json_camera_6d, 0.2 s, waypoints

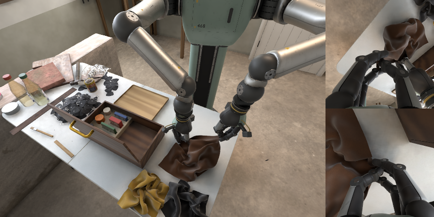R 91 138 825, 6 67 74, -48 -63 61, 0, tips 0 -1 142, 23 -8 141, 0 13 149, -23 -12 141. L 239 104 702, -14 69 71, -98 3 -22, 0, tips 0 2 144, 23 11 141, 0 -11 150, -23 10 141. Base. Camera 729, -4 -67 -74
{"right": {"position": [0.091, 0.138, 0.825], "rotation": [-0.873, 0.392, -0.289, -0.484, -0.630, 0.607], "gripper": 0.000, "thumb": [0.000, -0.001, 0.142], "index": [0.023, -0.008, 0.141], "middle": [0.000, 0.013, 0.149], "ring": [-0.023, -0.012, 0.141]}, "left": {"position": [0.239, 0.104, 0.702], "rotation": [0.173, 0.722, -0.669, -0.975, 0.032, -0.218], "gripper": 0.000, "thumb": [0.000, 0.002, 0.144], "index": [0.023, 0.011, 0.141], "middle": [0.000, -0.011, 0.150], "ring": [-0.023, 0.010, 0.141]}, "base": [0.000, 0.000, 0.000]}

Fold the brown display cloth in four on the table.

{"right": {"position": [0.092, 0.131, 0.817], "rotation": [-0.873, 0.392, -0.289, -0.484, -0.630, 0.608], "gripper": 0.001, "thumb": [0.000, 0.016, 0.131], "index": [0.023, -0.008, 0.141], "middle": [0.000, -0.006, 0.141], "ring": [-0.023, -0.012, 0.141]}, "left": {"position": [0.239, 0.104, 0.702], "rotation": [0.167, 0.725, -0.668, -0.975, 0.022, -0.220], "gripper": 0.001, "thumb": [0.000, -0.018, 0.131], "index": [0.023, 0.011, 0.141], "middle": [0.000, 0.013, 0.139], "ring": [-0.023, 0.011, 0.140]}, "base": [0.000, 0.000, 0.000]}
